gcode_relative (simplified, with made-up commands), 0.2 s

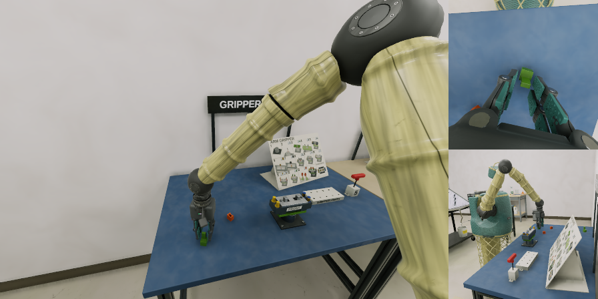R 554 59 44, -1 0 -100, 18 98 0, 32. Base. Camera 143 -3 560, 92 -3 -39, -3 -100 0

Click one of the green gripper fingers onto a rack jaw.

G91 G1 X0.0 Y-0.2 Z-1.1
